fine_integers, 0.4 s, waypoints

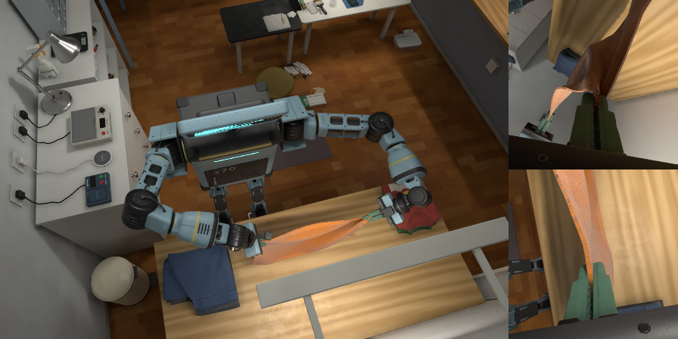R 405 27 1139, 0 45 -89, 100 1 0, 3. L 409 444 1134, 0 -76 -65, 93 23 -28, 3. Base. Camera 704 -69 2414, -43 10 -90, 23 97 -1
40526,2736,113856,-19472,-19732,-4679,284,40906,44443,113415,14076,20565,-9500,278,0,0,0

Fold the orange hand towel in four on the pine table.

40058,2745,113655,-19528,-19733,-4632,4,40434,44803,113214,11818,22853,-10222,45,7,-11,0
